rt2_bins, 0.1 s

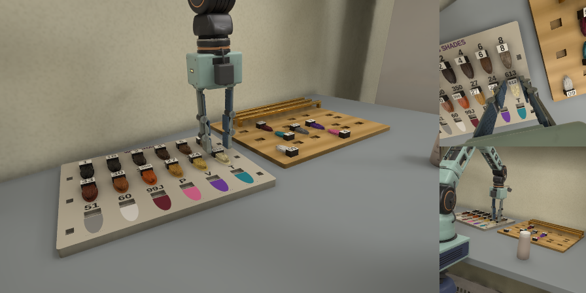R 593 74 51, 0 0 -100, -20 -98 0, 36. Base. Camera 156 405 275, 73 -56 -40, -62 -78 -4

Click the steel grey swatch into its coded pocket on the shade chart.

0 125 125 134 128 128 128 188 128 128 128
